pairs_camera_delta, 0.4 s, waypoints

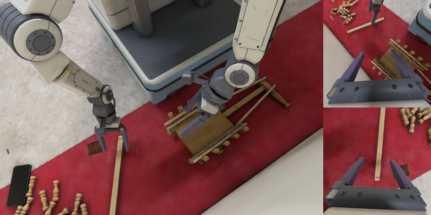R -178 158 811, 8 82 56, -99 3 10, 80. L 73 39 628, -39 50 77, 16 -79 60, 80. Camera 875, -10 -44 -89

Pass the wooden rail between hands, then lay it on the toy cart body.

R: position x=+0 y=+21 z=+20 rotation rx=+0.0 ry=+0.3 rz=+0.4 grip=-32 | L: position x=+0 y=+0 z=+1
